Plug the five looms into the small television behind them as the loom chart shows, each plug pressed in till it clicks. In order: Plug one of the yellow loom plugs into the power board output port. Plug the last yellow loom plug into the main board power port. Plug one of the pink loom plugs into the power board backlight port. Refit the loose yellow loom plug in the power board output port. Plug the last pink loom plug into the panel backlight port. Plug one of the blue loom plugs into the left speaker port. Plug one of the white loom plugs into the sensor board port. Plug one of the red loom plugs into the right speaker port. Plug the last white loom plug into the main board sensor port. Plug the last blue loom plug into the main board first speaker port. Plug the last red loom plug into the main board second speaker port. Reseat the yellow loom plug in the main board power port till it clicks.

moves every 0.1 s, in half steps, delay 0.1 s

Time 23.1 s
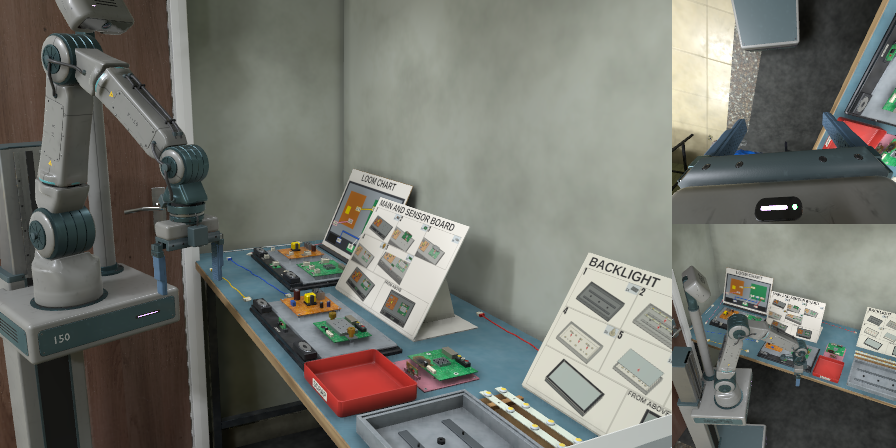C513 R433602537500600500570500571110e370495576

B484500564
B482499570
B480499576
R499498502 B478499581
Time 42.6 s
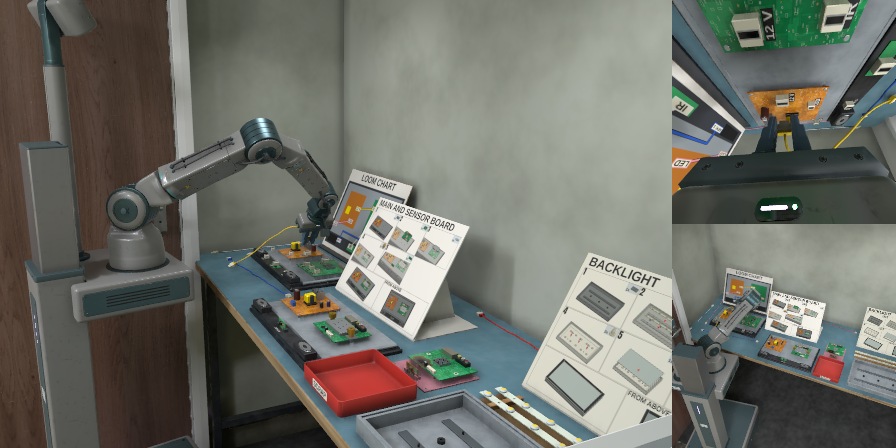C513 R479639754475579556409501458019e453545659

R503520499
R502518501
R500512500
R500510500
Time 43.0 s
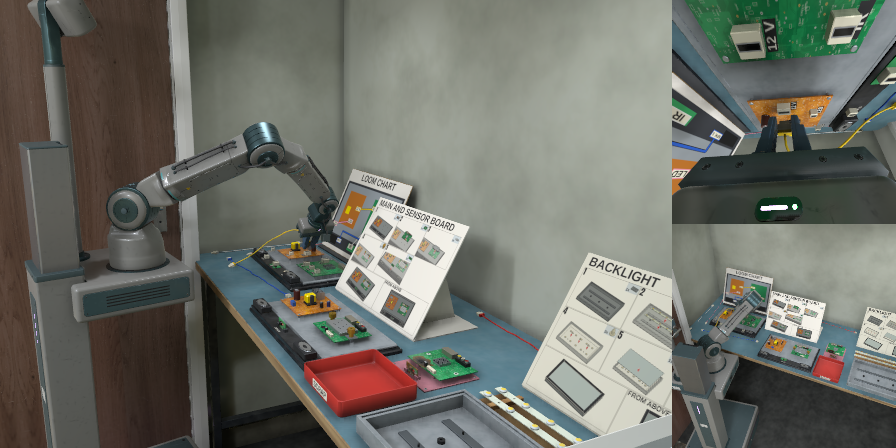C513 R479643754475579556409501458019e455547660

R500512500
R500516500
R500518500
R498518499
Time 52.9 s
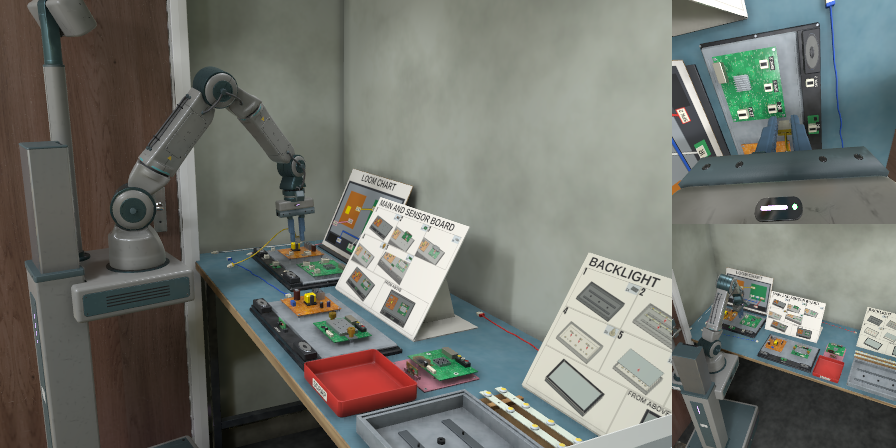C513 R473628718509599493408506461019e420510678

R474506387441486477500
R459522384447492479500
R449538385451498480500
R439556397457502481500
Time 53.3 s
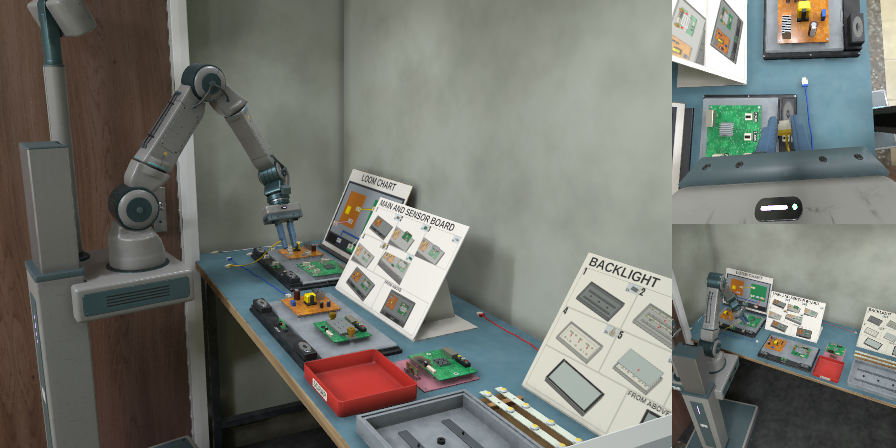C513 R468628695526586456413502451019e412508687

R433570417463504483500e526554580
R434578440468504486500e535570588
R442578461476504489500
R458566480486504493500
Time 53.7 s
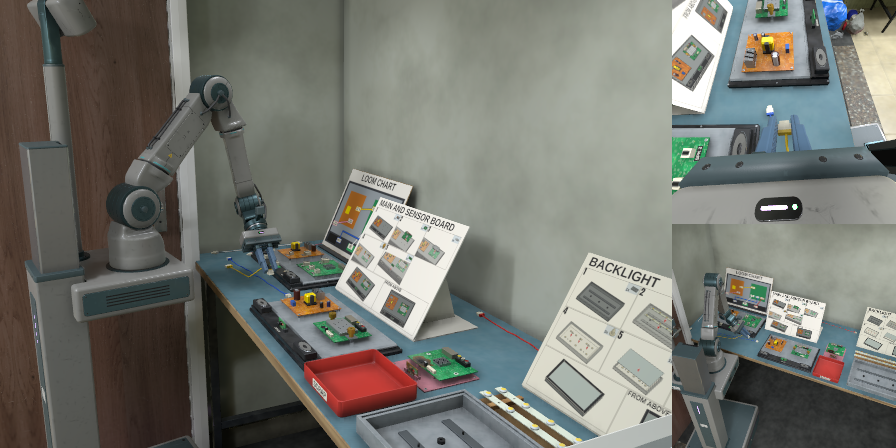C513 R455641678535567435412500453019e415517702

R476548489492502497500
R490530493
R497516498
hold
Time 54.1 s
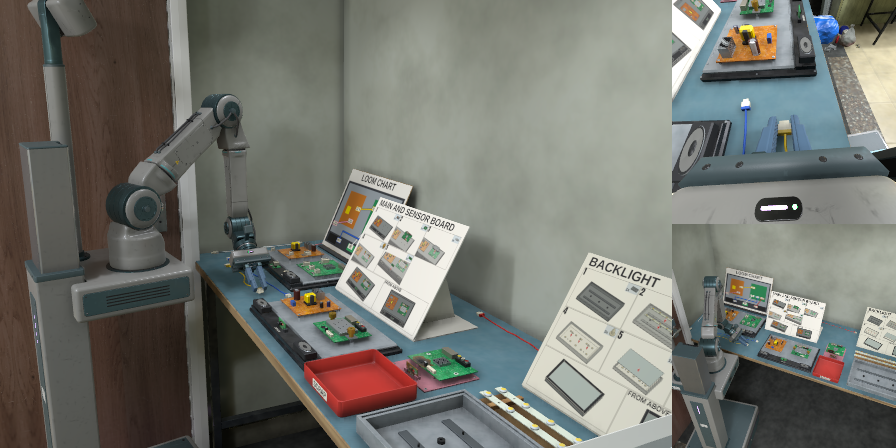C513 R449652674536561429411499454019e419529713

hold
hold
R500500500500500500512
hold
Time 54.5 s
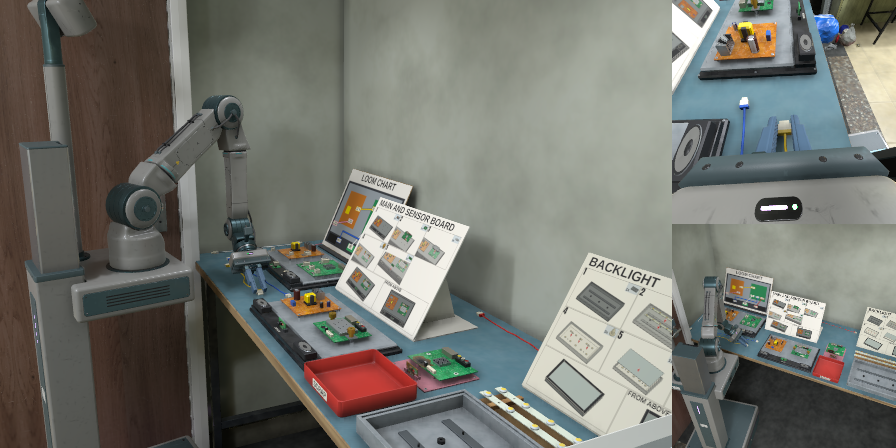C513 R449653674536561430411499454019e419529713

hold
hold
hold
hold
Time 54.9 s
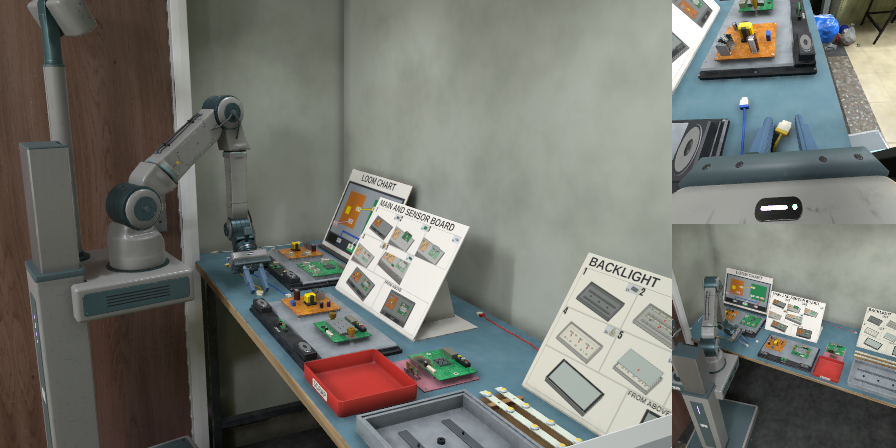C513 R449653674536561429411500454031e420529713

hold
hold
R499502504511528502500
R497502508521554504500
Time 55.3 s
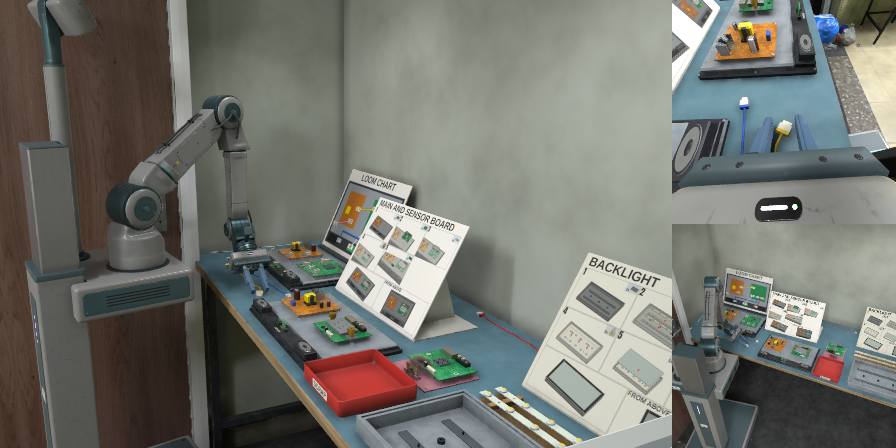C513 R449653674535561429411499455031e420529713

R500504507526568505500
R499504504526566505500
R501502503517542504500
R500502500506516502500
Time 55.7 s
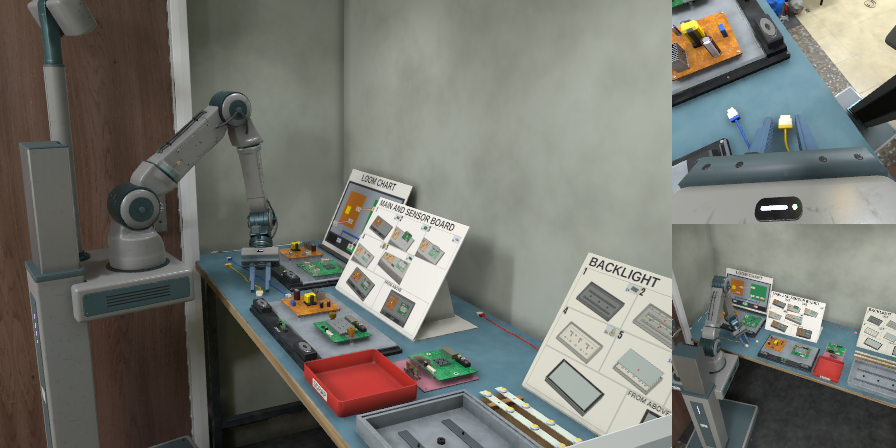C513 R448653676501574433400501499031e427526701

hold
hold
hold
hold
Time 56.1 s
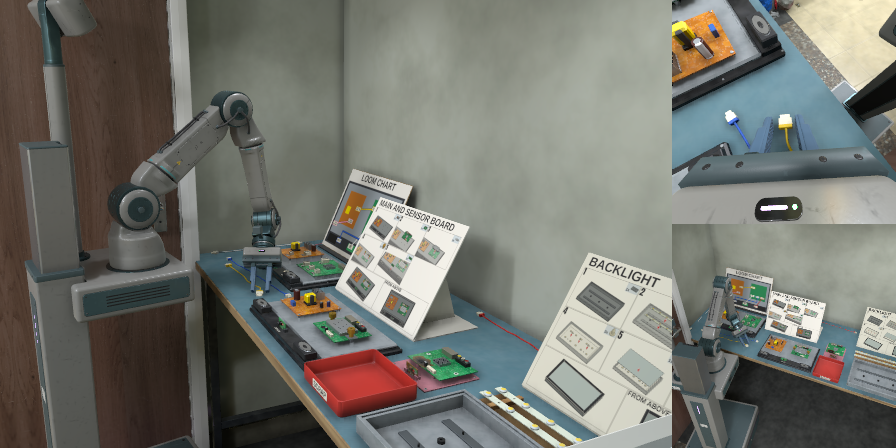C513 R448654676499575433400500502031e428526699

hold
R500500500500500500469
hold
hold
hold
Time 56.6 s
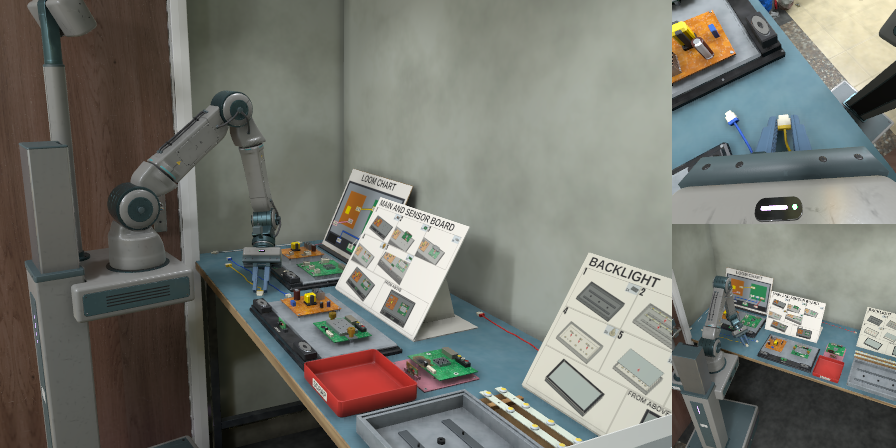C513 R448654676499575433400500502019e428526699

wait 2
R502494501502500501500
R504484505504498501500
R513474516513494506500
R522466532523486513500
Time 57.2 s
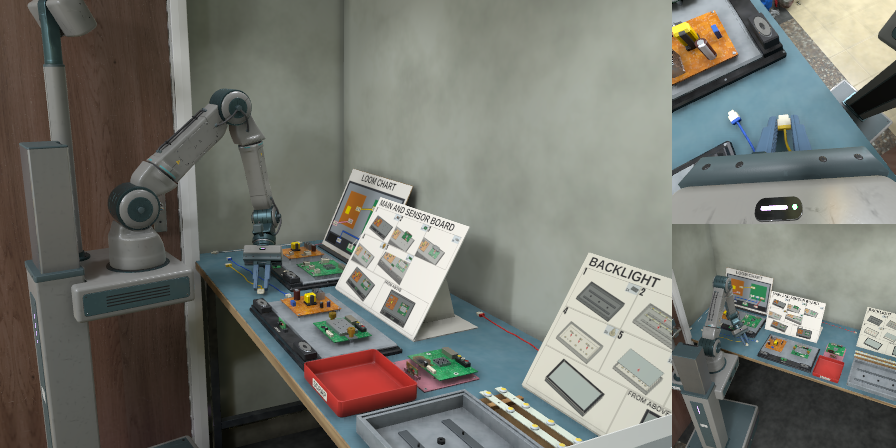C513 R449652677499576435400499501019e428524698

R537458549536478519500
R544456563545472523500
R552456578553468525500
R555460587556468525500
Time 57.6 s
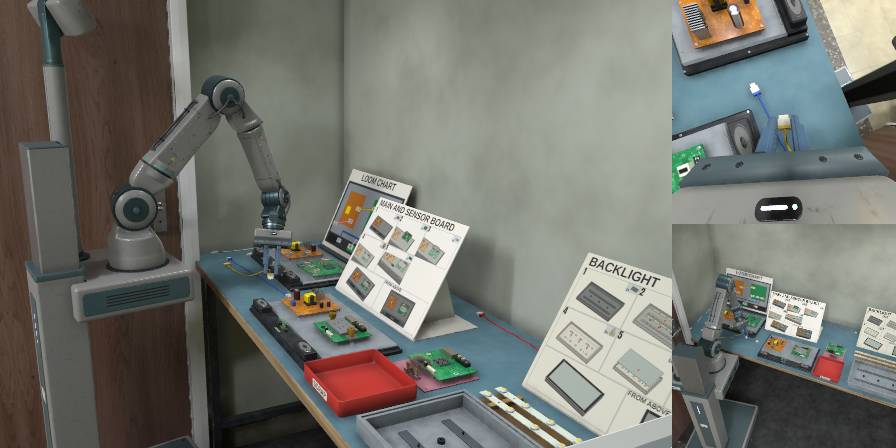C513 R456643688496590456402487482019e425516685

R555464599559474523500
R551470608559482523500
R546478615558488522500
R543488620557494519500
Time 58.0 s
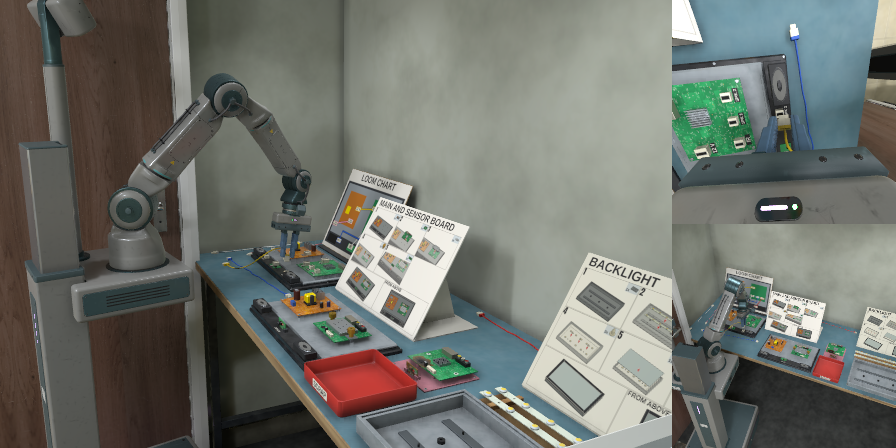C513 R467636708485599493410483460019e430516669

R539496626558500517500
R534502630557504516500
R533506628553508514500
R529510620548510510500
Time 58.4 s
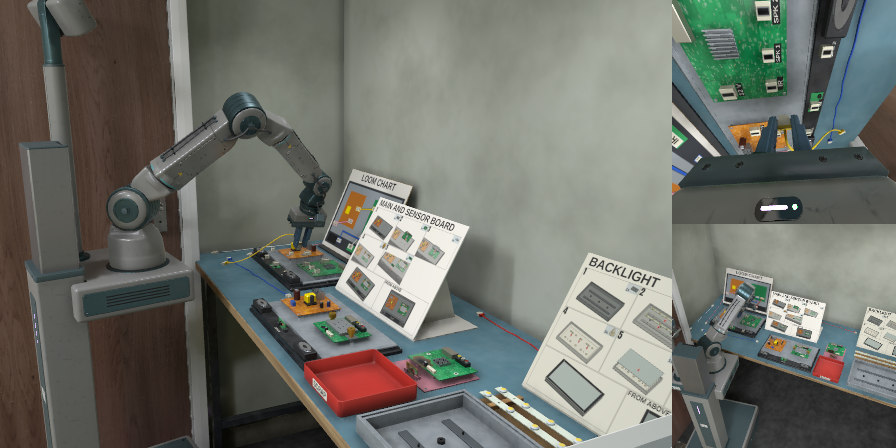C513 R474635734473591531412490454019e443528661

R523514599541510508500
R516516578530508505500
R510516547519506503500
R503514524
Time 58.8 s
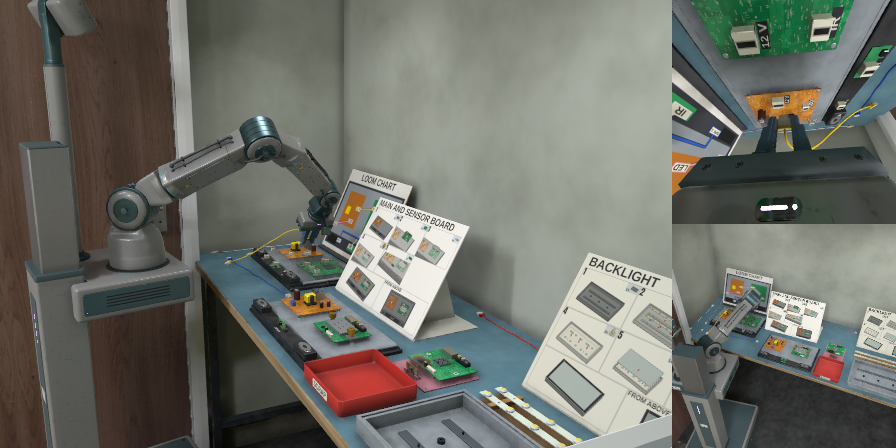C513 R479638753471579554410497457019e453544659

R500510507
hold
R500502500500500500500
R498500499
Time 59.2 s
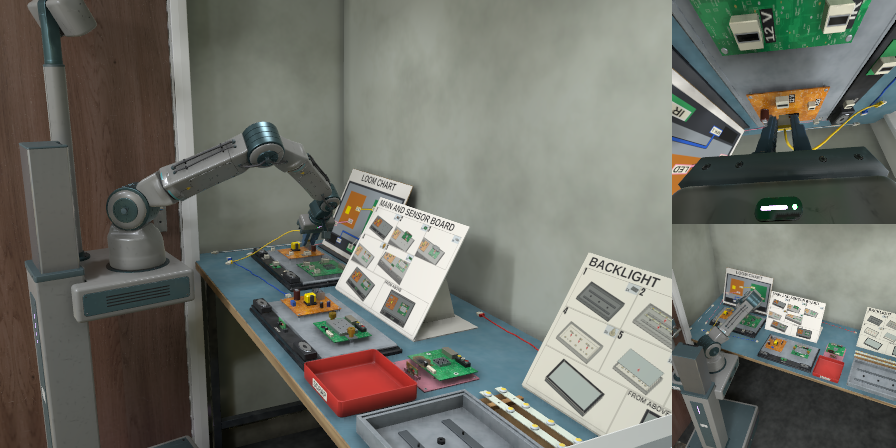C513 R479639754472578556409498458019e455547660

hold
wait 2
R501504498
R501508498
R502512497
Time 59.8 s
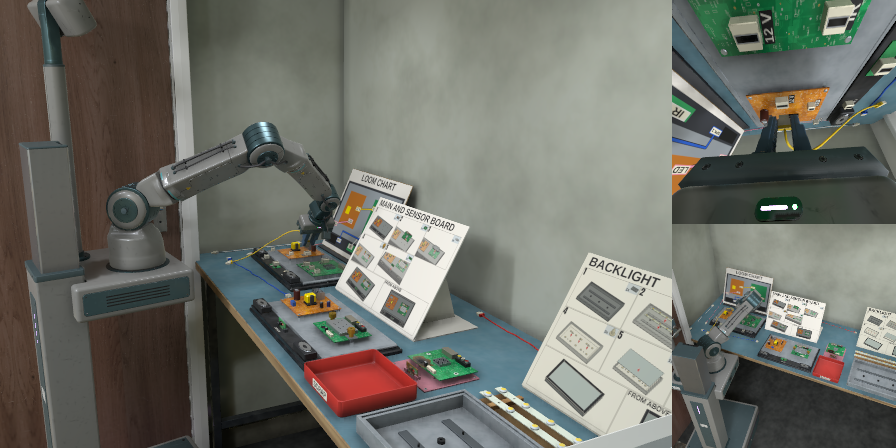C513 R479640754472578556409498458019e455547659

R499512497
R499512497
R500512500
R500512500
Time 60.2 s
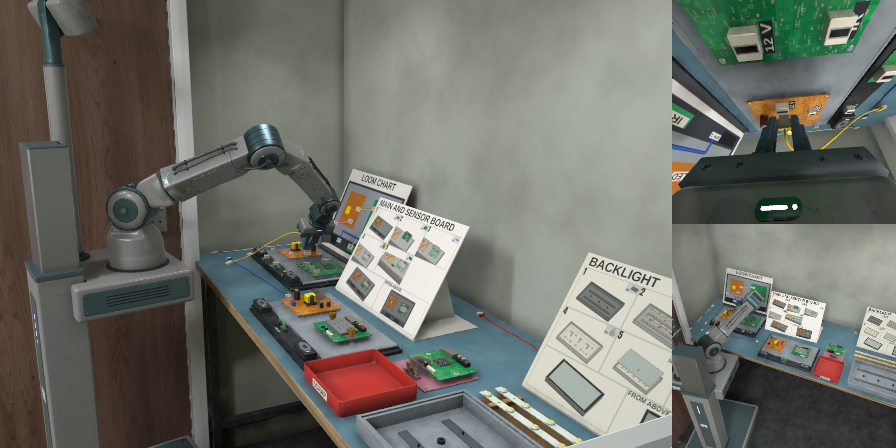C513 R479642753472578556409497458019e455549659

R500510500
R500514500
R500520500
R500526500
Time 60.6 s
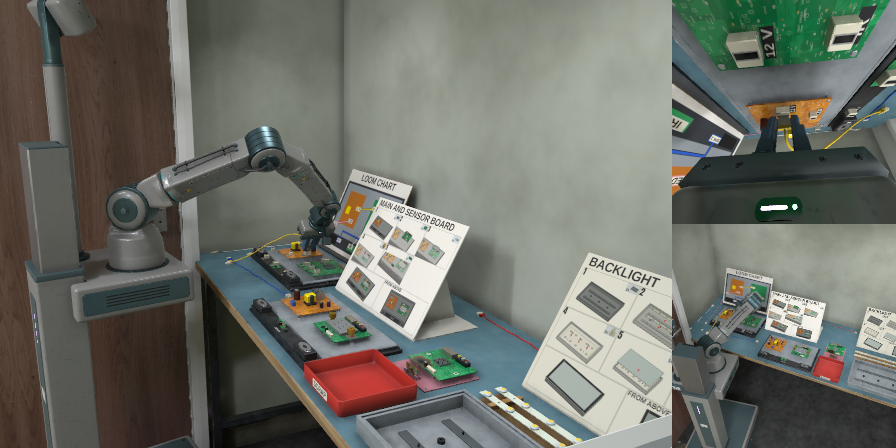C513 R479644754472577557409498458019e456550659

R500528500
R498522499
hold
hold
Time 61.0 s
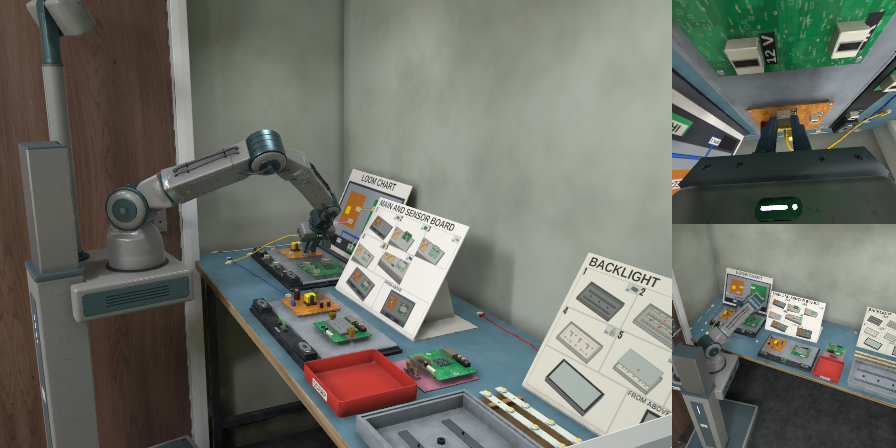C513 R479645754472576558409498458019e457552659

R498510499
R498502499
R498500499
R498500499498500499513
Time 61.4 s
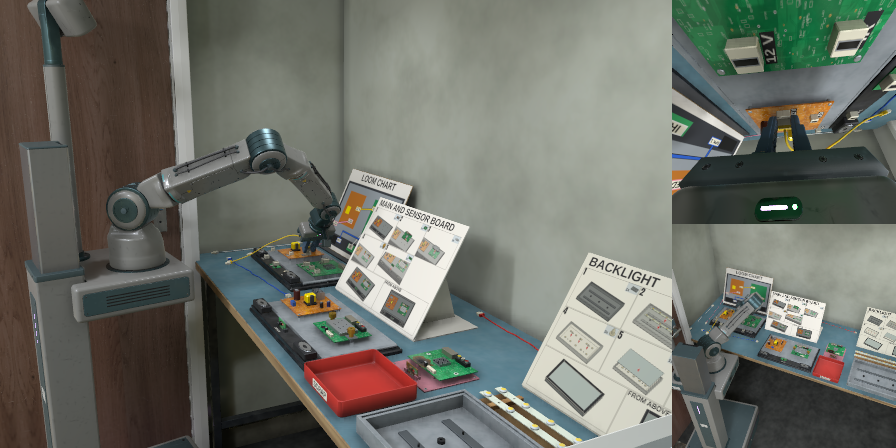C513 R479645754472577557409498458019e456551659

hold
hold
hold
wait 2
R502492497
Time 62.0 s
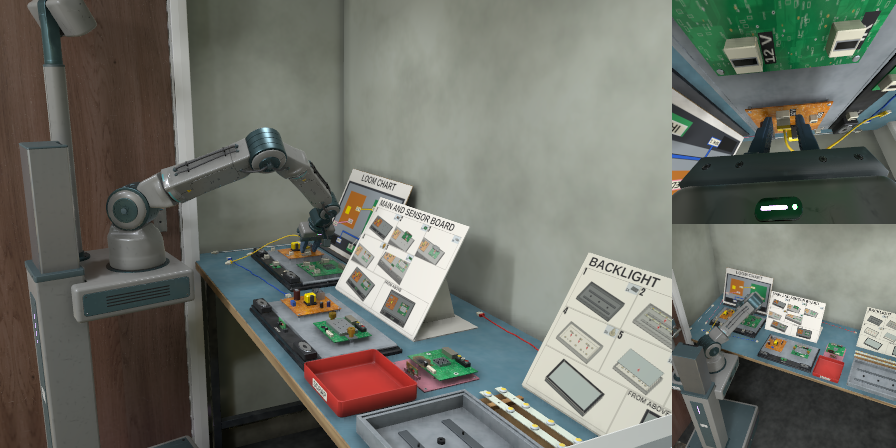C513 R479645753472578556409498458032e456551659

R502482494500498500500
R495466489498494499500
R484450487496486495500
R465434491494474491500
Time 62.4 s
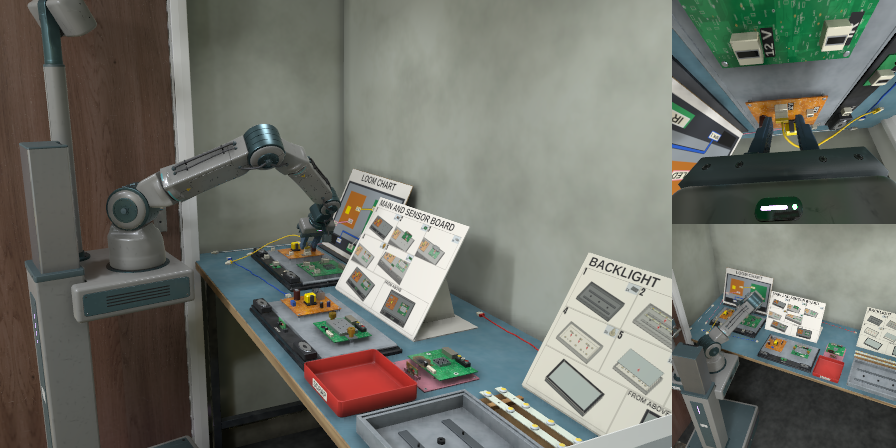C513 R479640752471578555411498455032e455548658

R447428496492464487500
R425436501490454486500
R410454502490446486500
R398480502491440489500
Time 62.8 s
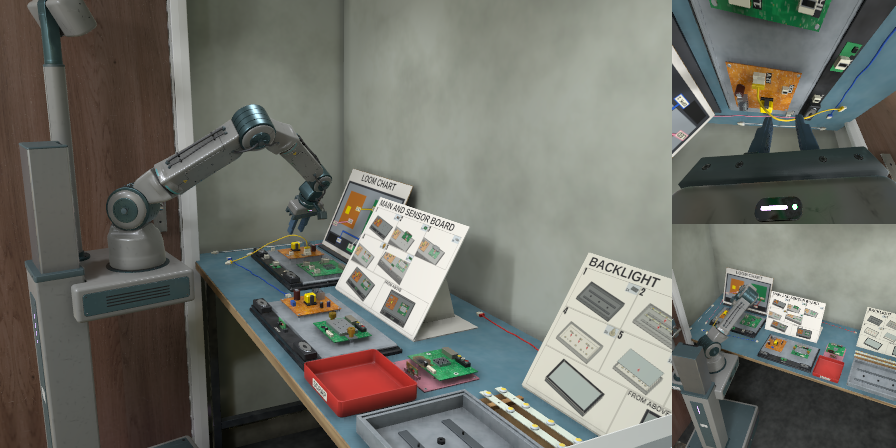C513 R467627751465584541426502433032e449536660

R392500503491436492500
R388520502492436494500e498502539
R388530502494436498500e505514544
R389540501495436504500
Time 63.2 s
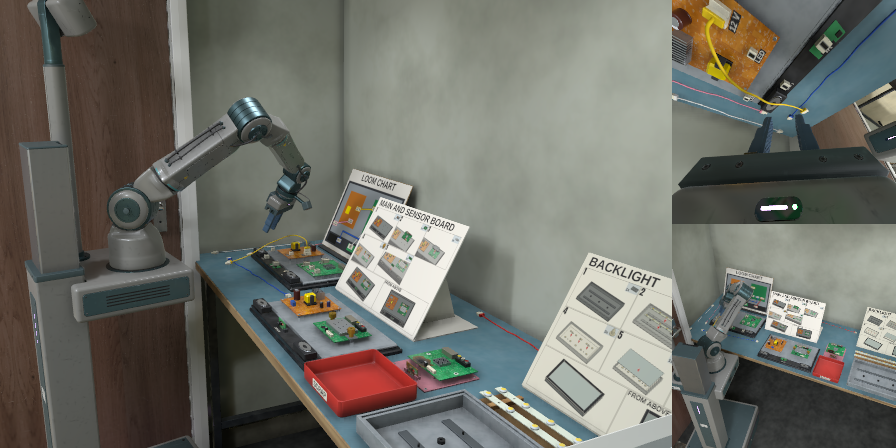C513 R444628751457588518463501407032e445532668

R391546505496438507500
R396554505499442509500
R404556504499446512500
R422552501499456512500
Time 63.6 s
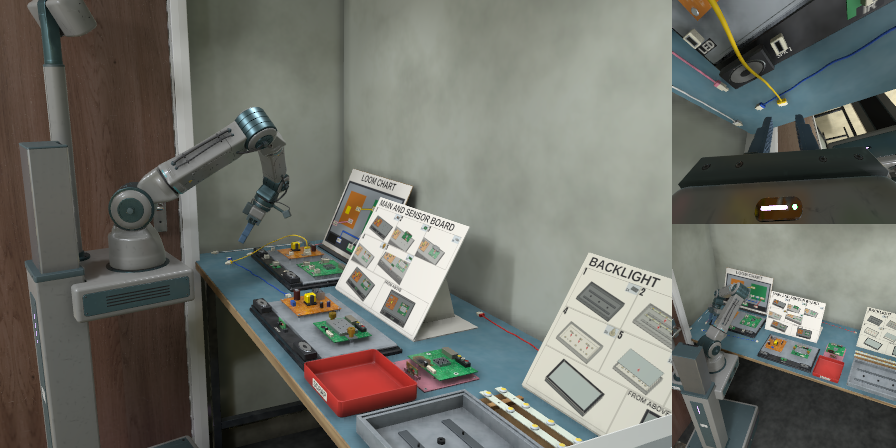C513 R422638752449586496506499400032e447539679

R443544503501468510500
R467532502501482506500
R483522501501492503500
hold
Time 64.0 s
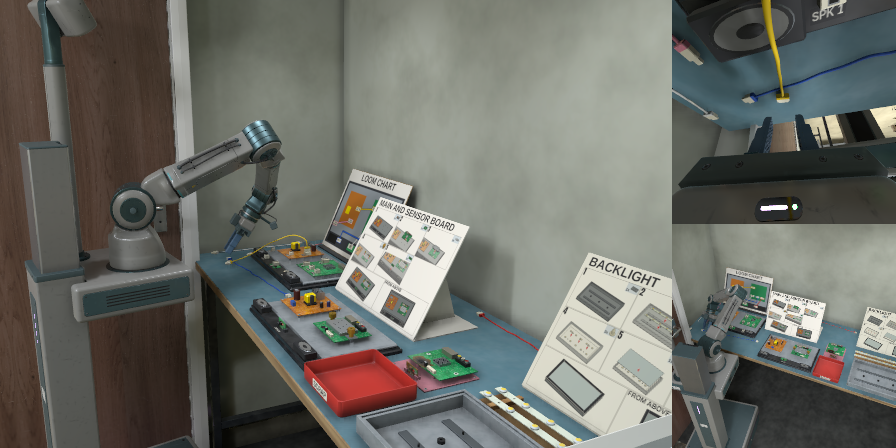C513 R412647753446583485527500404032e449548689

hold
R502500501500500500500
hold
R500500500
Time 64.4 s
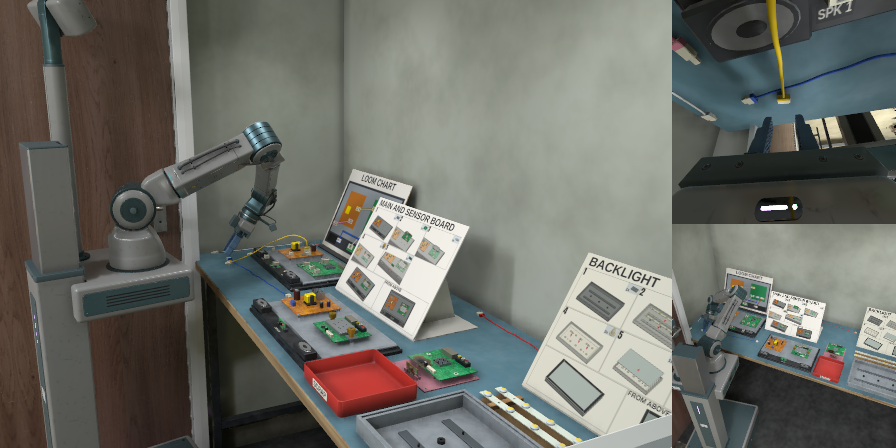C513 R411647753446583485527500404032e449549690

hold
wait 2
R503510499
R507520497501500498500
R508528498501502498500
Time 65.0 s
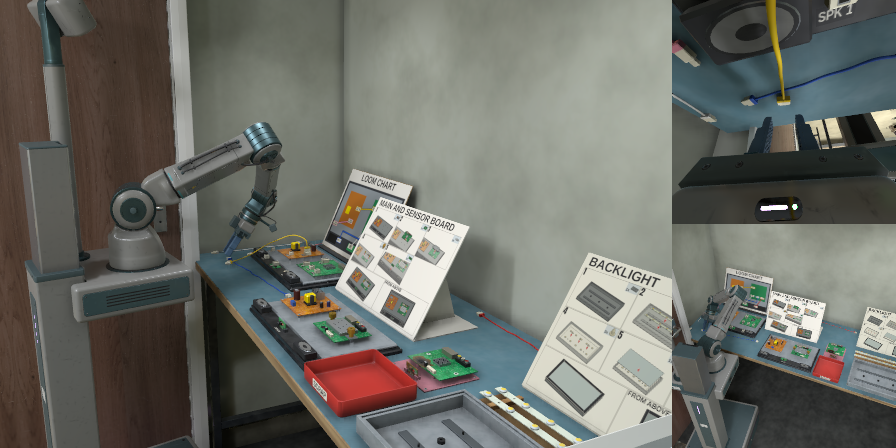C513 R412648752446583485527500404032e449549690

R508528498
R506524499
R504516501
R502508501501500498500
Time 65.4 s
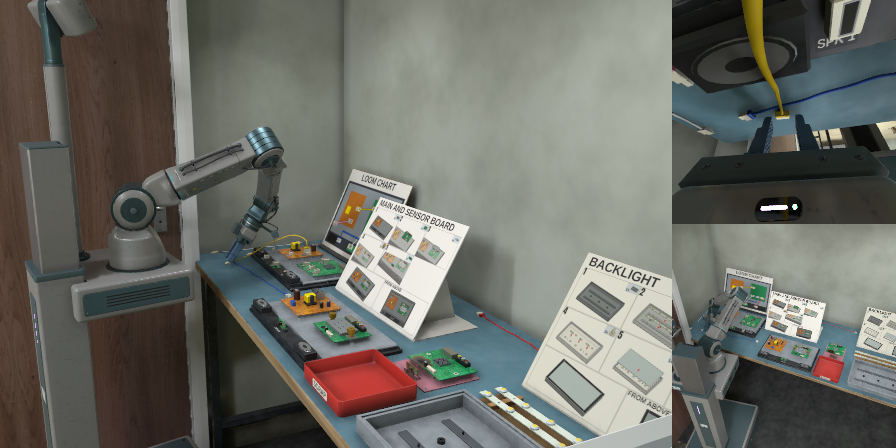C513 R413654752446583485526500403032e451552690

hold
hold
hold
R500498500500500500468
hold
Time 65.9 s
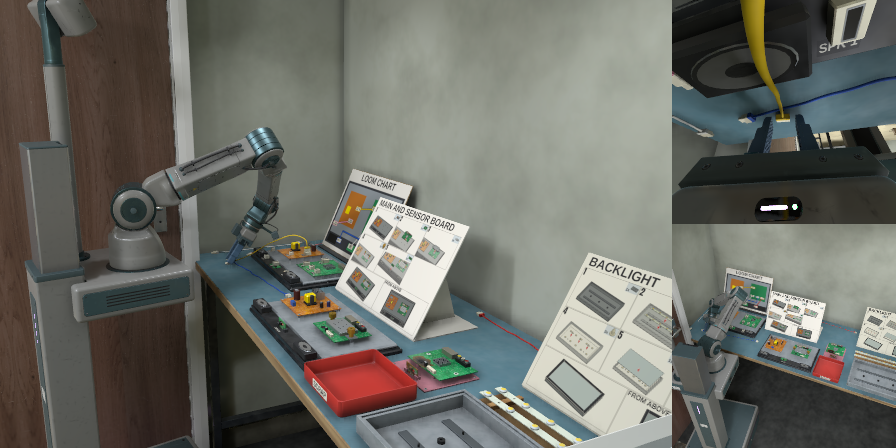C513 R413654752447583486526500403032e451553691

hold
hold
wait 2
R503494499498500499500
R507486497495504497500
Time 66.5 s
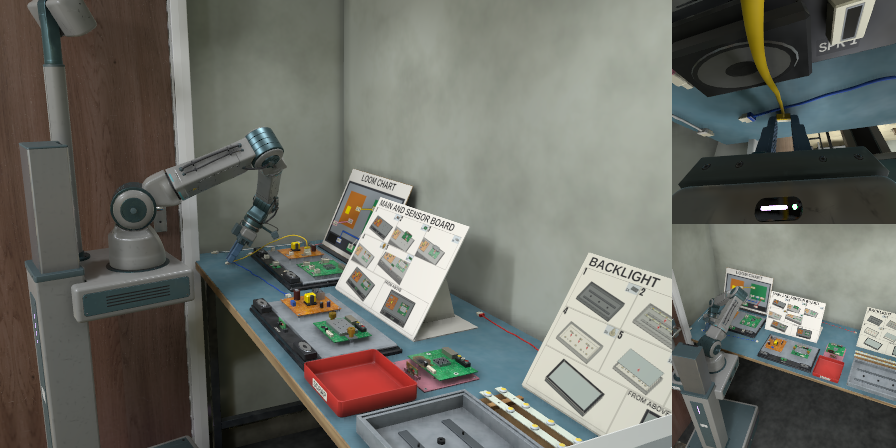C513 R413654752447583486526500403019e451553691

R524476492489510491500
R545468487482516483500
R570466482473526472500
R589466478464534464500
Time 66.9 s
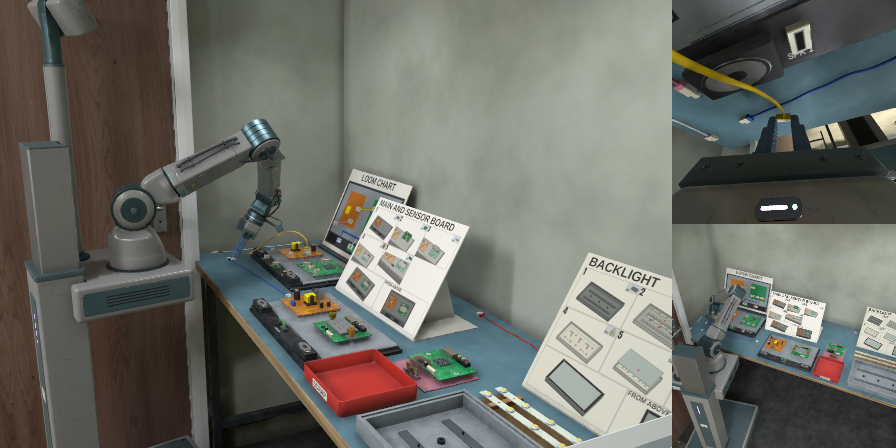C513 R420649750453586482517489402019e448547690

R603466475459538456500
R609466474460540452500
R610468475465540448500
R611472473468540447500
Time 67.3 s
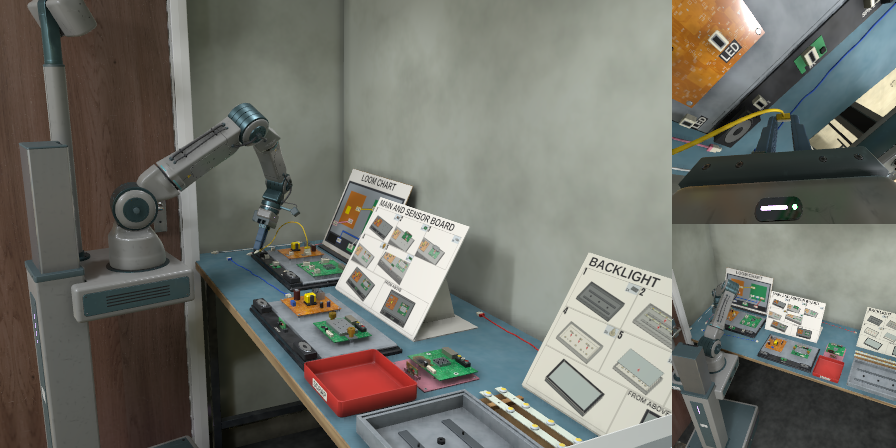C513 R441642745474591468482463409019e440537695

R614478473470540444500
R614484473472542441500
R614488473476540438500
R614494473480538439500
